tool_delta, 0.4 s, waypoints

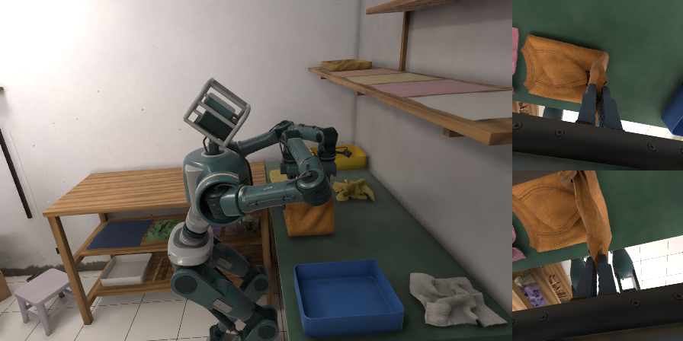R 103 527 1118, -1 100 0, 2 0 -100, 5. L 232 529 1120, 0 100 0, 2 0 -100, 7. Base. Camera 723, -3 36 93, 100 7 0

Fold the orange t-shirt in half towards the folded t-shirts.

R500507500500500500495 L500507500500500500499 B500507500
